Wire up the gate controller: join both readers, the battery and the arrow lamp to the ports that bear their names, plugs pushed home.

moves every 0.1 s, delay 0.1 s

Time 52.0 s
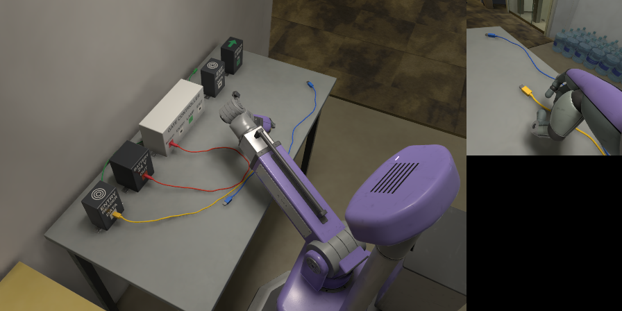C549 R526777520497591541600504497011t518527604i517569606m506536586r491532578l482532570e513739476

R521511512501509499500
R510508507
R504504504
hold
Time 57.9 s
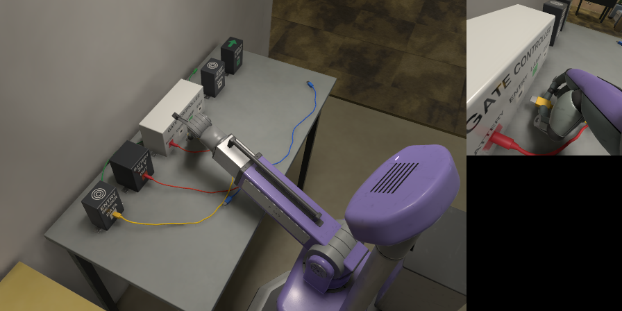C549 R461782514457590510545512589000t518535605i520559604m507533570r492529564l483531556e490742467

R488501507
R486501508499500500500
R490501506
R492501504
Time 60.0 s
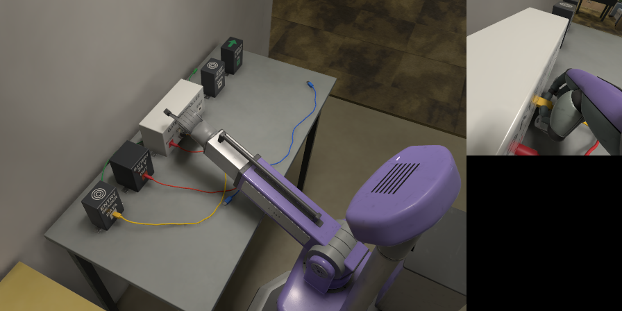C549 R453782518457590509545512588000t518535605i519559604m507533570r492529564l483531556e484742471

hold
hold
R501500500t500512493i502489493r500500499
Rt500500499i500501500r500500501
Rt500499500r499500500
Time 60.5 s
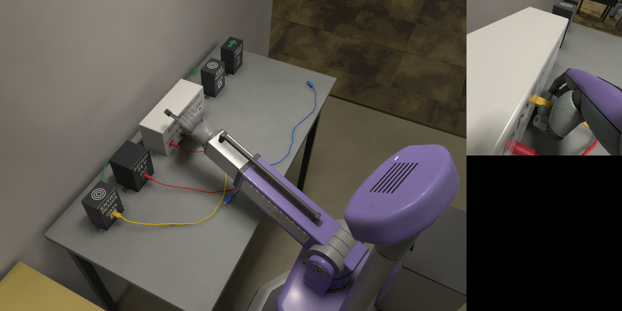C549 R453782518457590509545512588000t519535605i519559604m507533570r492529564l483531556e484741471

Rr500500499
Rt500499500i500500499r500500499
Rt500499500i500501500
Rt500495499i499504500m500500501r500500501l500500501
R500501500t499491500i499509501m500502505r500500503l499500502
Ri499507501m500502511r499501509l499500508
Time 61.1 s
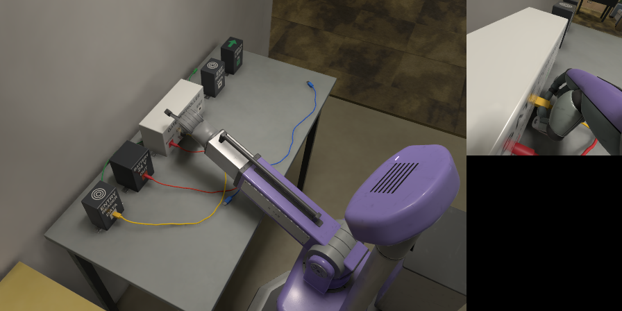C549 R454782518457590509545512588001t519532605i518562604m507533570r493529565l483531556e484741471

Rt499498499i499504501m500501507l500499508
R501499500t500503499i500499500m499502508r499502508l500501509
R502495499i500498500m499501506r500501503l500501504
R503487496500499500500r500501503l500501503
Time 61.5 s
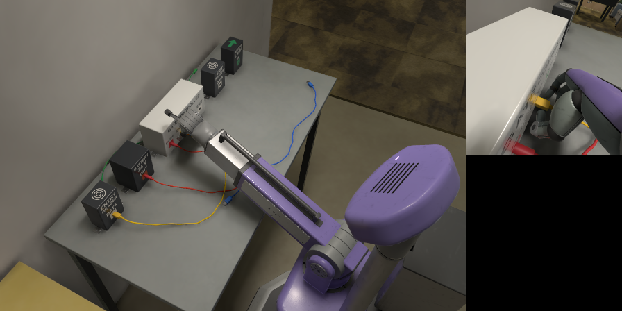C549 R454782518457590509545512588010t518526605i517569605m507534580r492530574l483530565e484741471

R504478490500496500500m500501504r500501502l500501502
R503471481500492499500m500501503l500501502
R499466473499486498500l500501502
R494466468499482498500l500501503
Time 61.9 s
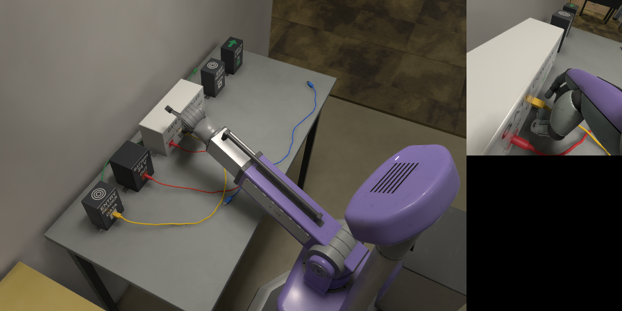C549 R455774514457590507540512591008t518529604i518567605m506536586r492531577l482532568e486735468

R491468465499480498500l500500502
R488473466499480498500
R484476468499479498500
R480479471499479498500
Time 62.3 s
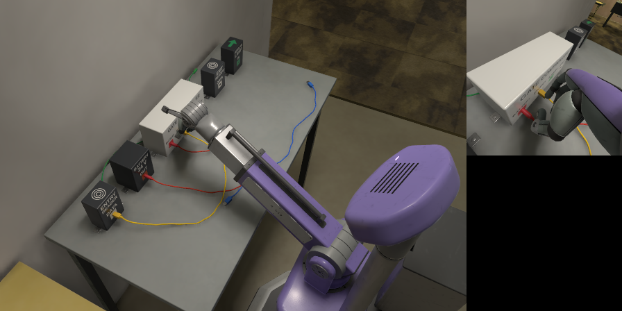C549 R452761501460592496517512598008t518529604i518567605m506536587r492532578l482532570e488724461

R478483473499479498500
R475487475499479498500
R473489477499479499500
R471491479499479499500
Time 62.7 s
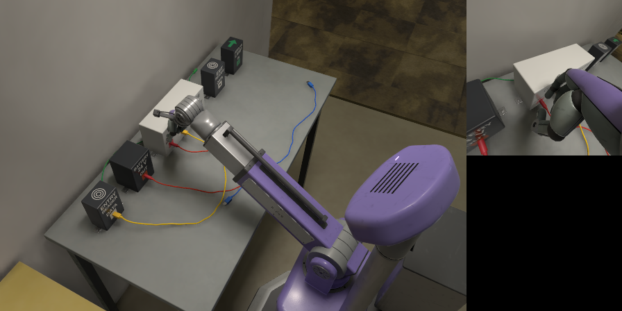C549 R442753488467593483485513598008t518529604i518567605m506536587r492532578l482532570e483715457

R470494480499480499500
R469496480500479498500
R468498482500479498500
R467499482500479499500
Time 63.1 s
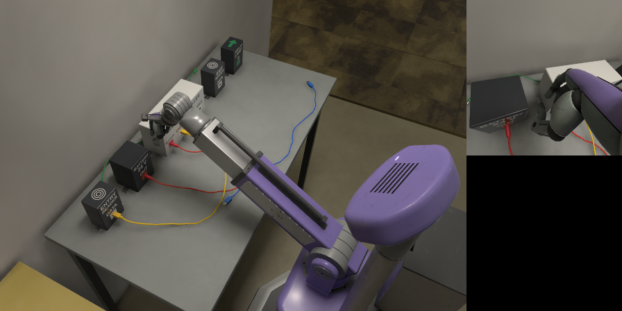C549 R432750480475594475462514592008t518529604i518567605m506536587r492532578l482532570e477713456

R467500482500480499500
R468500482500480499500
R467500482500479499500
R467501482500479499500
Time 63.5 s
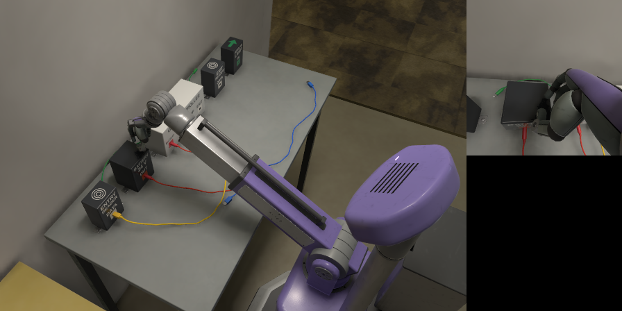C549 R419750473485594470439515577008t518529604i518567605m506536587r492532578l482532570e466711457

R467503483500480499500
R467504482501480499500
R467505482501480499500
R468505482501480499500
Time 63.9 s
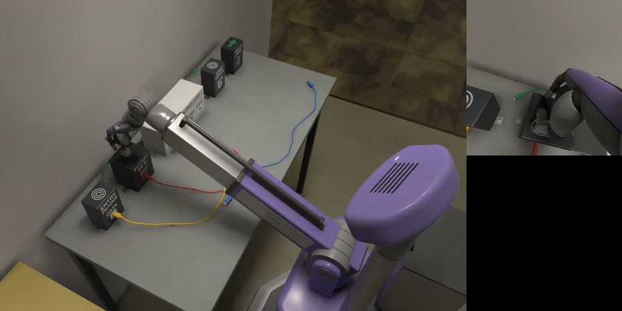C549 R406751466496595468419516557008t518529604i518567605m506536587r492532578l482532570e453710458

R469507483500480499500
R474506486500484499500
R481504490501488499500
R489503493501493500500
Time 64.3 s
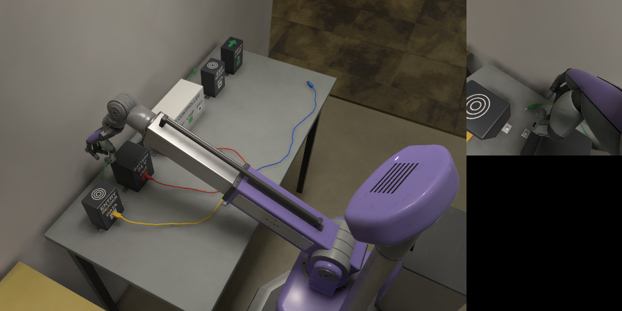C549 R394753459506595469408517534008t518529604i518567605m506536587r492532578l482532570e439711458

hold
hold
hold
hold
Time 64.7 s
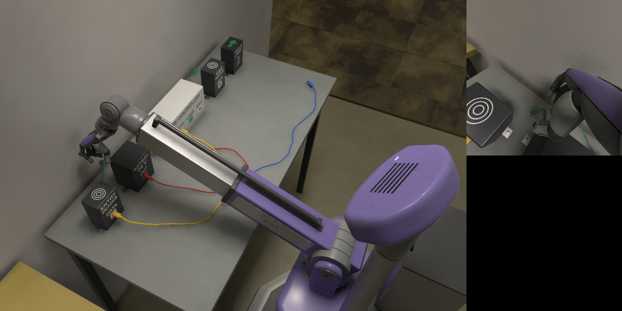C549 R391753457509595470406517528008t518529604i518567605m506536587r492532578l482532570e435711458

hold
hold
R501500500
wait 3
Rt500499501i500501502
Rt500494506i498509509
Rt502481515i498522514
Rt499470516i498529511
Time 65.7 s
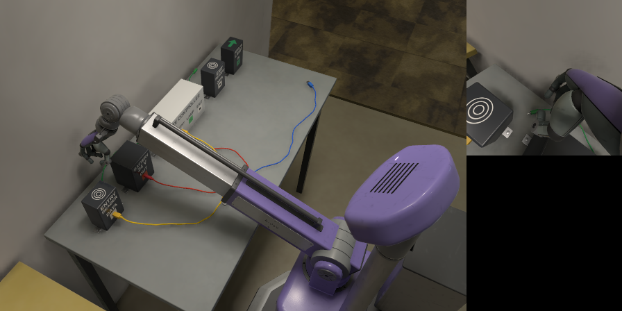C549 R391753457508595470406517529019t518522611i516577615m506536587r492532578l482532570e436711458

Rt498471511i500524505
Rt498480503
Rt500489500i501507498
Ri500504499
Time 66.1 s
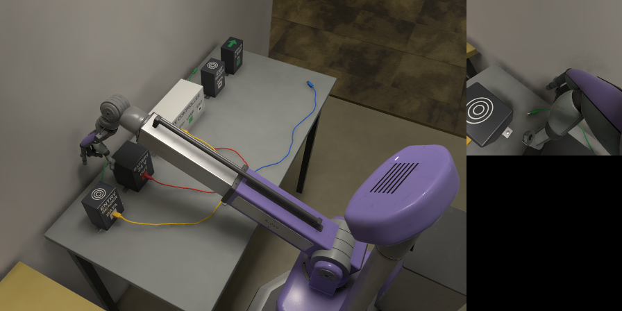C549 R391753457508595470406517529059t517494622i516600620m506536587r492532578l482532570e436711458

Rt499497500
R501500501501499500500t498505500i500498501
R500501500502497500500t498509500i500494502
R499502500505494499500t498511500i499491503
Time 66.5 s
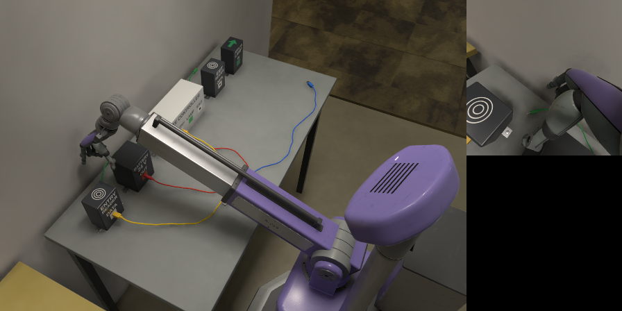C549 R391753458509595471405517528061t516493622i516602619m506536587r492532578l482532570e436711458

R497504500509491499500t499511500i499490503
R497505500512488499500t500511500i500489502
R497506499513487499500t500511500i500489502
R497506499514486499500t500509500i500489501
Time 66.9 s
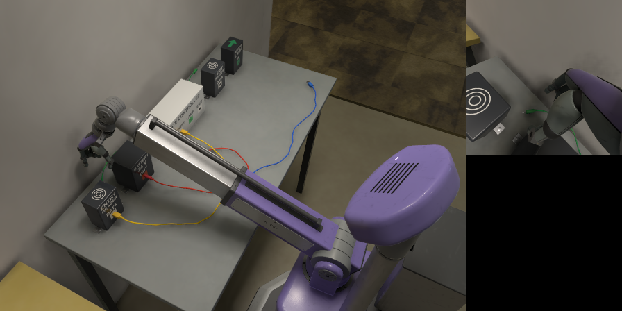C549 R390755458513598485403516517041t515507622i515589622m506536587r492532578l482532570e433711456

R497506499514486500500t500507500i500491501
R497506500514486501500t500505500i500491500
R497507499514486501500t500504500i500490500
R497508499514486502500t500505500i500491500
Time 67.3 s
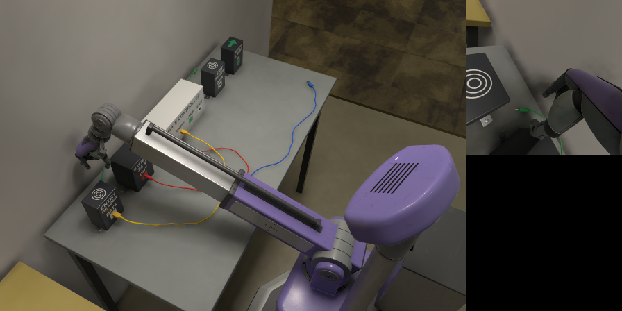C549 R389757459514599506401514501026t515515622i515578623m506536587r492532578l482532570e431713451

R498510499514486502500t500506500
R499512501513487503500t500507500i500494500
R499514500513487503500t500507500
R499517500512488504500t500503500
